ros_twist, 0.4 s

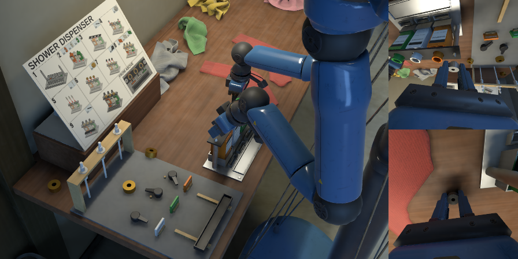R 409 -236 816, 0 1 -100, -9 100 0, 26. L 352 66 978, 50 -18 -85, 34 94 -1, 26. Base. Camera -10 925 1910, 32 -63 -71, -89 -46 1

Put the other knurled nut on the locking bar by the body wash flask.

right_twist: {linear: {x: 0.000, y: 0.000, z: 0.083}, angular: {x: 0.00, y: 0.00, z: 0.06}}
right_gripper: {position: 0.000}
left_twist: {linear: {x: 0.000, y: 0.000, z: 0.000}, angular: {x: 0.00, y: 0.00, z: 0.00}}
left_gripper: {position: 0.000}
cmd_vel: {linear: {x: 0.000, y: 0.000}, angular: {z: 0.000}}
